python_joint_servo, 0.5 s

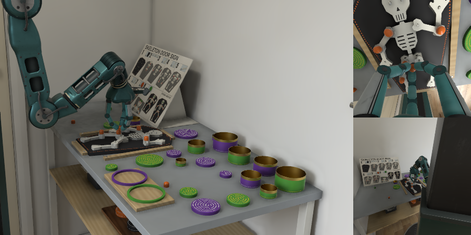R joints -28 1 128 32 -101 141, 326 197 65, 0 1 -100, -15 -99 -1, 10, tips 0 -12 151, 12 7 151, -11 7 151. Torso joints 641. Base. Camera 658 -1321 593, -9 95 -30, 99 10 4
arm.servo_j([-0.491, 0.023, 2.243, 0.558, -1.762, 2.466])
arm.gripper.move(0.010)
arm.move_thumb(0.000, -0.012, 0.151)
arm.move_index(0.012, 0.007, 0.151)
arm.move_middle(-0.011, 0.007, 0.151)
torso.move(0.641)
base.move(0.000, 0.000, 0.000)

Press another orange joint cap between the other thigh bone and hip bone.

arm.servo_j([-0.430, 0.016, 2.215, 0.564, -1.751, 2.420])
arm.gripper.move(0.000)
arm.move_thumb(0.000, 0.004, 0.142)
arm.move_index(-0.010, -0.005, 0.136)
arm.move_middle(0.011, -0.006, 0.136)
